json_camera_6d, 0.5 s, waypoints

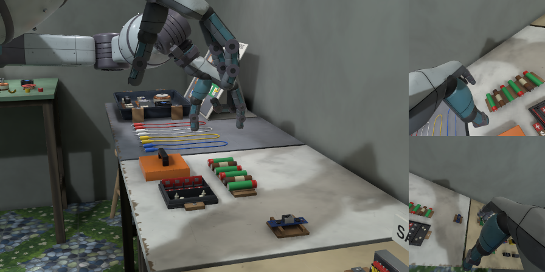R -36 -95 732, 1 96 27, 100 0 -3, 119, tips 21 -14 152, 30 130 154, 6 130 155. L 33 -33 1166, 0 96 26, -97 6 -22, 64, tips 22 -1 153, 21 -116 154, 8 -54 93. Camera 395, -1 -96 -27
{"right": {"position": [-0.036, -0.095, 0.732], "rotation": [0.030, -0.266, 0.964, 1.000, 0.001, -0.031], "gripper": 0.119, "thumb": [0.021, -0.014, 0.152], "index": [0.030, 0.130, 0.154], "middle": [0.006, 0.130, 0.155]}, "left": {"position": [0.033, -0.033, 1.166], "rotation": [0.228, 0.257, -0.939, -0.974, 0.058, -0.221], "gripper": 0.064, "thumb": [0.022, -0.001, 0.153], "index": [0.021, -0.116, 0.154], "middle": [0.008, -0.054, 0.093]}}

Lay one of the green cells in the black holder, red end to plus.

{"right": {"position": [-0.036, -0.095, 0.732], "rotation": [0.030, -0.266, 0.963, 1.000, -0.001, -0.031], "gripper": 0.119, "thumb": [0.021, -0.014, 0.152], "index": [0.030, 0.130, 0.154], "middle": [0.006, 0.130, 0.155]}, "left": {"position": [0.052, 0.031, 1.170], "rotation": [0.251, 0.254, -0.934, -0.968, 0.072, -0.240], "gripper": 0.064, "thumb": [0.022, -0.001, 0.154], "index": [0.021, -0.115, 0.155], "middle": [0.008, -0.054, 0.093]}}
